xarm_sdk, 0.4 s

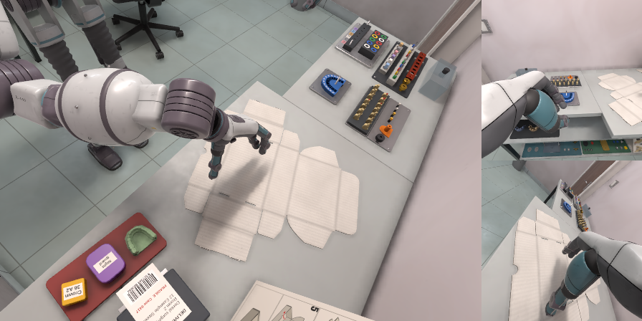R 793 -130 909, 26 -5 -96, 27 96 3, 119, tips 21 -14 152, 30 130 154, 6 130 154. L 634 398 1035, 21 -46 -86, -97 -23 -11, 17, tips 22 -39 153, 30 -76 155, 6 -77 154. Base. Camera 926 -480 1498, -18 50 -85, 80 58 18
right.set_servo_cartesian([793.0, -129.7, 909.1, 178.5, 15.2, 164.0])
right.set_gripper_position(850)
right.move_thumb(21.4, -13.6, 151.9)
right.move_index(29.9, 129.6, 153.6)
right.move_middle(5.8, 130.3, 154.5)
left.set_servo_cartesian([633.8, 398.2, 1035.0, -172.6, -29.9, -80.2])
left.set_gripper_position(121)
left.move_thumb(21.8, -38.9, 153.2)
left.move_index(29.6, -75.6, 154.9)
left.move_middle(6.0, -76.8, 154.4)
base.move(0.0, 0.0, 0.0)

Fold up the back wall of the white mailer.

right.set_servo_cartesian([793.2, -129.8, 908.9, 178.5, 15.2, 163.8])
right.move_thumb(21.2, -13.5, 151.9)
right.move_index(30.0, 129.5, 153.6)
right.move_middle(5.7, 130.2, 154.5)
left.set_servo_cartesian([666.0, 348.4, 1028.3, -170.9, -38.0, -77.9])
left.set_gripper_position(5)
left.move_thumb(22.3, -51.6, 148.8)
left.move_index(29.6, -65.9, 151.4)
left.move_middle(6.0, -71.7, 152.4)
